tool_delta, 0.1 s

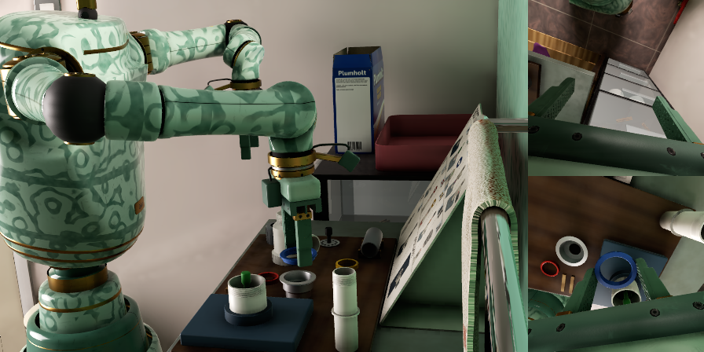R 27 391 1010, 1 100 0, 25 -1 -97, 55. L -54 361 1588, 0 100 0, 14 0 99, 110. Base. Camera 514, -2 26 97, 100 6 0

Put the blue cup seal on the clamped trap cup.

R452501490500499490496 L500500500500500500500 B500500500
